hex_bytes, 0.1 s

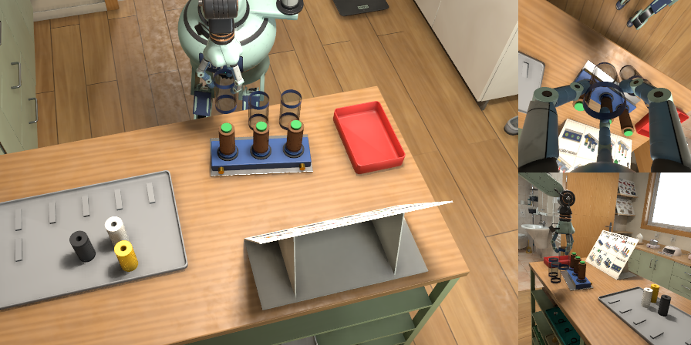R -76 1067 1014, 0 100 0, 98 0 22, 50, tips 0 -33 146, 28 17 146, -29 17 147. Base. Camera 1276, 1 83 56, 100 -1 0

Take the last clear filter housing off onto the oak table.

83B8019377F17F9A39C01800800800800800800800800800800800800
